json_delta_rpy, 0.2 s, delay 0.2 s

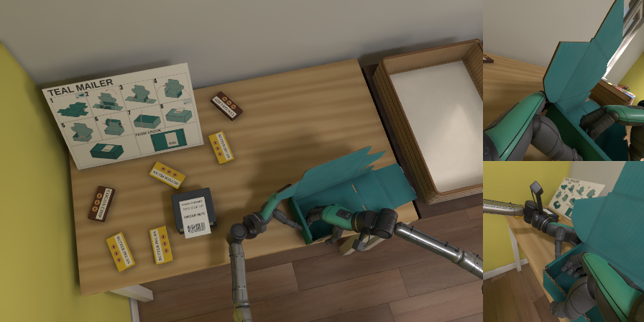R 518 198 847, -24 34 -91, 72 69 7, 61, tips 15 9 124, 22 85 126, 4 85 125, -13 86 122, -27 88 109. L 594 247 856, -8 -91 -41, -98 14 -11, 96, tips 16 13 123, 21 -105 125, 4 -104 126, -13 -104 122, -28 -103 102. Base. Camera 252 442 2121, 37 -2 -93, -5 -100 0

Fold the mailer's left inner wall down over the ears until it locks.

{"right": {"position": {"x": 0.7, "y": -0.7, "z": -0.5}, "grip": 0.68}, "left": {"position": {"x": -1.3, "y": 9.2, "z": 3.0}, "rotation": {"roll": -0.1, "pitch": 2.1, "yaw": -1.2}, "grip": 0.81, "thumb": {"thumb_x": -0.9, "thumb_y": -1.8, "thumb_z": 0.9}}}
